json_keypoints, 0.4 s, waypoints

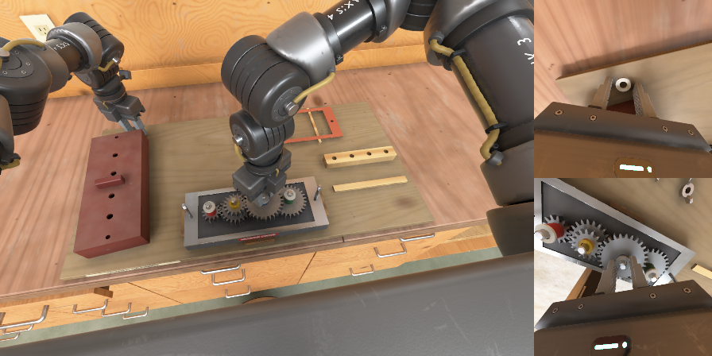R 374 -45 100, 0 0 -100, 61 -79 0, 23. L 694 296 31, 0 0 -100, -45 -89 0, 38. Base. Head -9 57. Camera 119 -11 563, 54 -9 -84, -16 -99 0
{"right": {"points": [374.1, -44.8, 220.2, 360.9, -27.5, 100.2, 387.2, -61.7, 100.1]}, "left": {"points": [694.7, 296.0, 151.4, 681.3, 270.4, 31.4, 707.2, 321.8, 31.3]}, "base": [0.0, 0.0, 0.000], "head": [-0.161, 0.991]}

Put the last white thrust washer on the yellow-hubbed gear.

{"right": {"points": [374.3, -44.7, 220.1, 356.5, -21.5, 100.1, 392.1, -67.6, 100.1]}, "left": {"points": [694.7, 295.9, 151.0, 689.9, 287.1, 31.0, 698.9, 305.0, 31.0]}}
